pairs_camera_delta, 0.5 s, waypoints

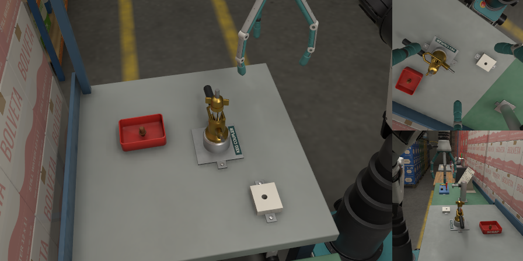R 145 -156 794, 2 65 76, 20 74 -65, 129, tips 0 -71 200, 62 36 200, -62 36 200. Camera 814, -3 -65 -76

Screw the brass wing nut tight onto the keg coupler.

position x=+11 y=-8 z=-3 rotation rx=+0.2 ry=+0.5 rz=-0.4 grip=+1 thumb thumb_x=+0 thumb_y=+1 thumb_z=+0 index index_x=+0 index_y=+0 index_z=+0 middle middle_x=+0 middle_y=+0 middle_z=+0
